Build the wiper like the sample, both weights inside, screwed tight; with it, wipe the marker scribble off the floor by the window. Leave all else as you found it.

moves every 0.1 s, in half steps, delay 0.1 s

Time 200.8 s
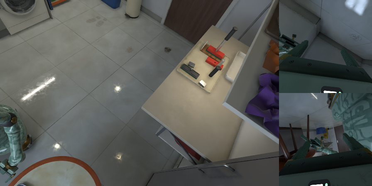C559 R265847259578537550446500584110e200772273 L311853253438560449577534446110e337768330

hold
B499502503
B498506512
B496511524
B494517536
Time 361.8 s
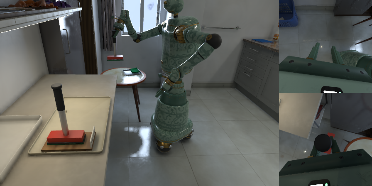C527 R443576661454584471446500584029e498585719 L536654539445582513523500597040e610553523

B524545528
B522540526
B519534523
B516528519
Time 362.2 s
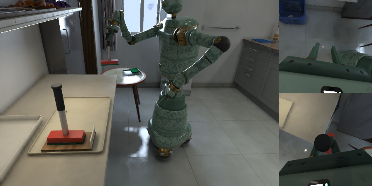C527 R435576628457584467439500579029e485586690 L538655514444582508514500599040e614553504

L501496504 B512522514
B508515510
B504508505
B502504503
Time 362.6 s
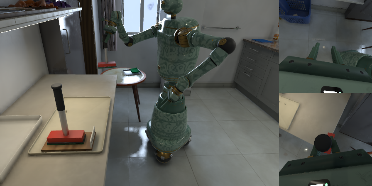C527 R433576613458584465436500577029e479586674 L540655503444582506510500599040e616553495

B504507504
B509514509
B513521514
B516528519
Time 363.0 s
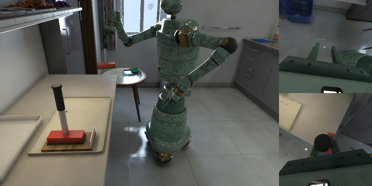C527 R432576606459584464434500576029e477585668 L541654498443582504508500600040e617553491

B519535522
B522540525
B525544528
B526547531
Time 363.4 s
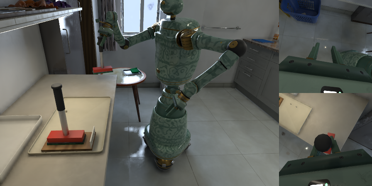C527 R430576578461584461429500571029e471585645 L546654478443582500501500600040e622553478

B527550533
B528551534
B529552533
B528551533
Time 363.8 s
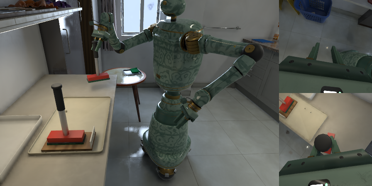C527 R429576538465584458423500563029e464585611 L555654451444582495491500600040e631553459

B527549532
B525546530
B524542527
B521537524
